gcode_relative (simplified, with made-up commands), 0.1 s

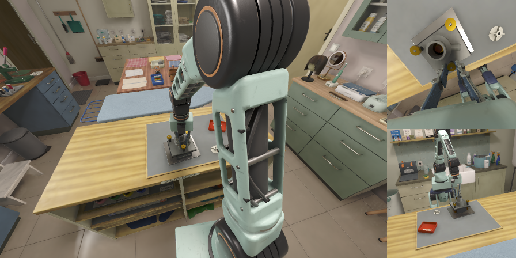R 439 105 120, 0 1 -100, -11 -99 -1, 23. Base. Camera 1 122 649, 71 -11 -69, -16 -99 0

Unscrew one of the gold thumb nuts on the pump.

G91 G1 X0.0 Y0.0 Z0.0 A-0.1 B0.0 C9.4 S14.6
